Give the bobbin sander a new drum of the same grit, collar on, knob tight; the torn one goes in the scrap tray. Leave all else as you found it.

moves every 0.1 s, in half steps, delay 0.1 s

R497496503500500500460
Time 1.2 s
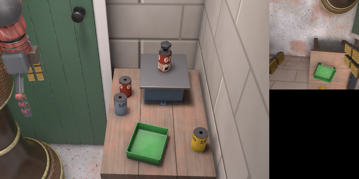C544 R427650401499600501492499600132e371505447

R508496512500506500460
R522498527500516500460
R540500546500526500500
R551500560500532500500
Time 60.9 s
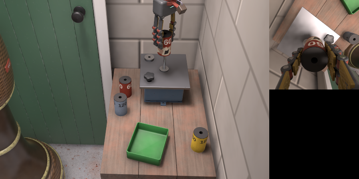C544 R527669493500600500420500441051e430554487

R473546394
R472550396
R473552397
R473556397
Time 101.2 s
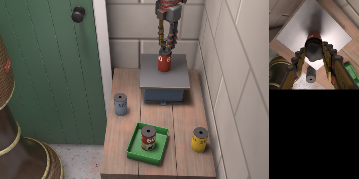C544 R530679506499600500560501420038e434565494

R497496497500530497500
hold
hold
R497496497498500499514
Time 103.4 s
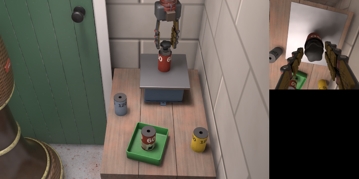C544 R530679506500600500595500531052e434565494

R497496497500382500500
R497496497500382500500
R497496497500382500500
R497496497497380500500
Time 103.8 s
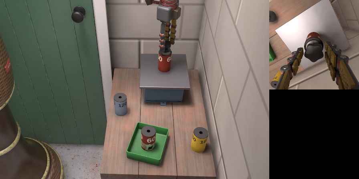C544 R530679506500600500541500591052e434564494

R497496497497380500500
R496496499500382500500
R497496497500382500500
R497496497500382500500
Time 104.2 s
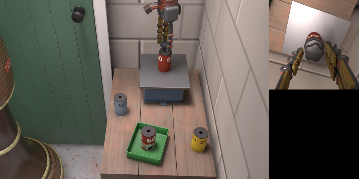C544 R530679506500600500459500591052e434565494

R497496497498382499500
R497498497498382499500
R497496497498380499500
R497496497499380502500
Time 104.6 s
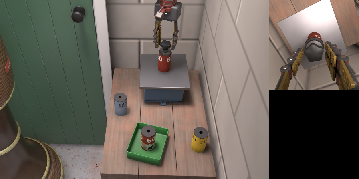C544 R530679506500600500405500531052e434564494

R497496497499382502500
R497496497500390500500
R496496499501428498500
hold
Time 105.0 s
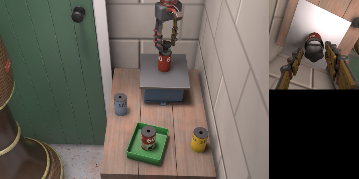C544 R530679506500600500413500452052e434565494

R496496499500496500500
hold
hold
R497496497500500500474
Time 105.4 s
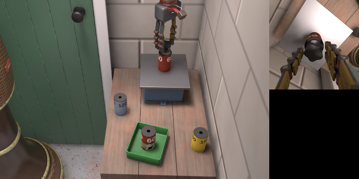C544 R530679506500600500420500441052e434565494

hold
hold
hold
hold
hold
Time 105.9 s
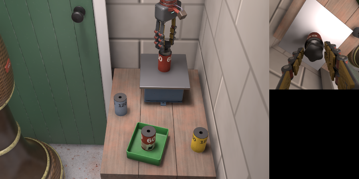C544 R530679506500600500420500441047e434565494

hold
hold
hold
hold
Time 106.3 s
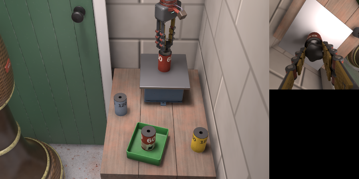C544 R530679506500600500420500441038e434565494

R497496497500508500500
R497496497501546498500
R497496497501590498500
R497496497501614498500
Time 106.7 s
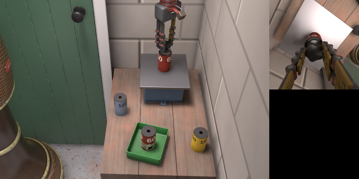C544 R530679506500600500413500451038e434565494

R497496497501618498500
R497496497501618498500
R497496497501618498500
R497496497501620498500
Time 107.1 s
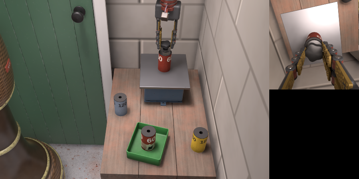C544 R530679506500600500404500529038e434565494

R497496497501620498500
R495496496501618498500
R495496496501618498500
R495496496501620498500
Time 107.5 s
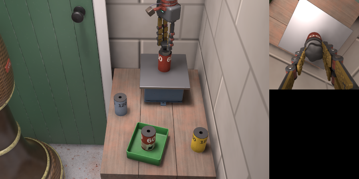C544 R530679506499600500458500591038e434565494

R495496496503620497500
R496496499503618497500
R496496499501618498500
R496496499501620498500
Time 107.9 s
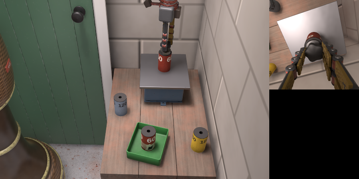C544 R530679506500600500539500592038e434565494

R496496499501620498500
R496496499501618498500
R496496499501618498500
R496496499503618497500
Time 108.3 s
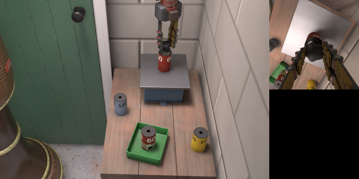C544 R530679506499600500595501533038e434565494

R496496499503620497500
R496496499503620497500
R496496499501620498500
R496496499501618498500
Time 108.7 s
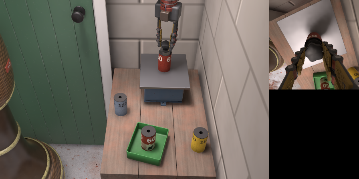C544 R530679506499600500587501451038e434565494

R497496497500610497500
R498496499500572497500
R498496499500530497500
hold
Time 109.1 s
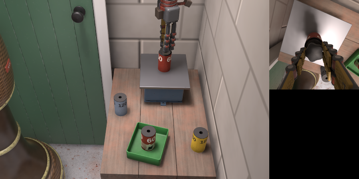C544 R530679506499600500534500406038e434565494

hold
R498496499500500497514
hold
hold
hold
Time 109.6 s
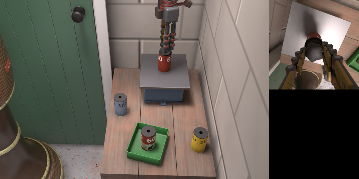C544 R530679506500600500532500405039e434565494

R494496498500500500500
R495496496
R497496497500492500500
R497496497500454500500
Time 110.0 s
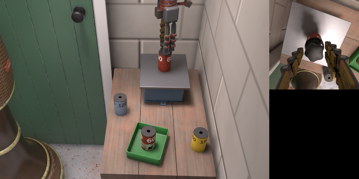C544 R530679506500600500532500405052e434565494

R497496497500410500500
R497496497500386500500
R497496497498382499500
R497496497498382499500
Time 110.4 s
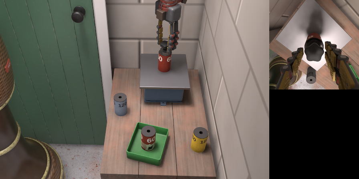C544 R530679506500600500575500433052e434565494

R496496499500382500500
R497496497500382500500
R497496497500382500500
R497496497497380500500
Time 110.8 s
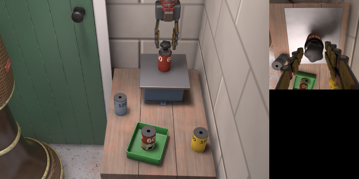C544 R530679506500600500599500510052e434565494

R497496497497380500500
R497496497500382500500
R495496496500382500500
R495496496500382500500
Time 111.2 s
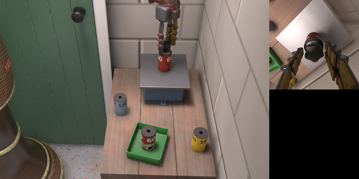C544 R530679506500600500559500581052e434565494

R497496497498382499500
R498496499498382499500
R498496499497380500500
R497496497499380502500
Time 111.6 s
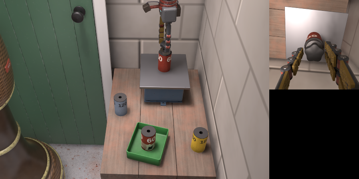C544 R530679506500600500479500598052e434564494

R497496497500382500500
R497496497500382500500
R496496499498382499500
R496496499498382499500
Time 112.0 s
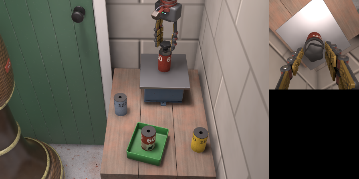C544 R530679506500600500413500550052e434565494

R496496499498382499500
R497496497500382500500
R497496497499388502500
R498496496500428500500
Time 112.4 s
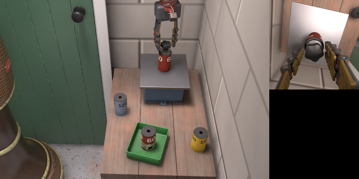C544 R530679506500600500405500469052e434564494

R497496497500470500500
hold
hold
R497496497500502500474
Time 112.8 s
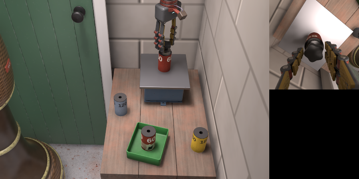C544 R530679506500600500420500440052e434565494

hold
hold
hold
hold
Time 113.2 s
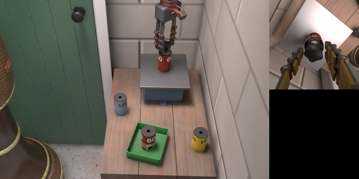C544 R530679506500600500419500441051e434565494

hold
hold
hold
hold
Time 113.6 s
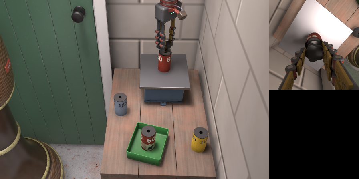C544 R530679506500600500419500441039e434565494

hold
R496496499501506498500
R496496499501546498500
R496496499501590498500
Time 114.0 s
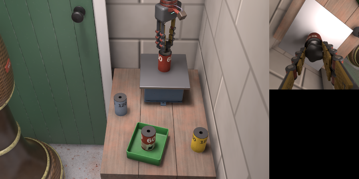C544 R530679506500600500417500444038e434565494

R496496499501614498500
R496496499501618498500
R497496497501618498500
R497496497501618498500
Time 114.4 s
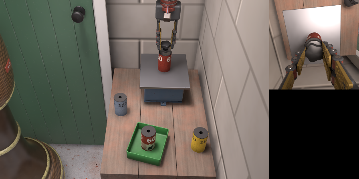C544 R530680506499600500402500519038e434565494

R497496497501620498500
R497496497501620498500
R497496497503618497500
R497496497503618497500
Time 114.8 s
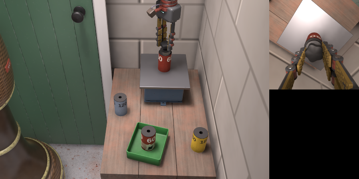C544 R530680506499600500449500586038e434565494

R497496497501620498500
R497496497501620498500
R497496497501618498500
R497496497501618498500
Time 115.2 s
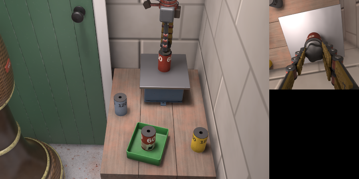C544 R530680506500600500529500596038e434565494

R497496497501620498500
R497496497501620498500
R497496497501618498500
R497496497501618498500
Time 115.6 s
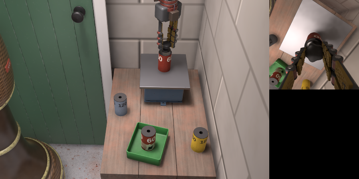C544 R530680506499600500591501542038e434565494

R497496497503620497500
R497496497503620497500
R497496497501618498500
R497496497500618497500
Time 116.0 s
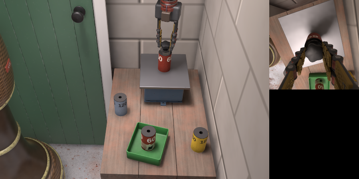C544 R530680506499600500592501461038e434565494

R497496497500618497500
R497496497500612497500
R497496497500574497500
hold
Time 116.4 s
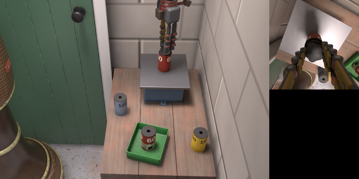C544 R530680506499600500537500407038e434565494

hold
hold
R496496499500500497514
hold
hold
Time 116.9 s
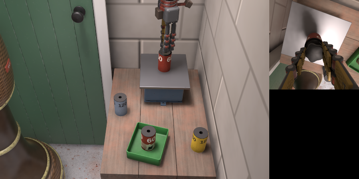C544 R530680506500600500532500405038e434565494

hold
R497496497500500500500
hold
R498496496500474500500
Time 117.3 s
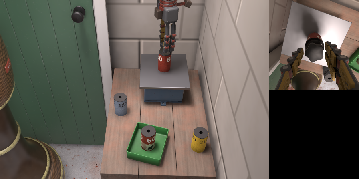C544 R530680506500600500532500405052e434565494

R497496497500430500500
R497496497498396499500
R497496497498384499500
R497496497500382500500
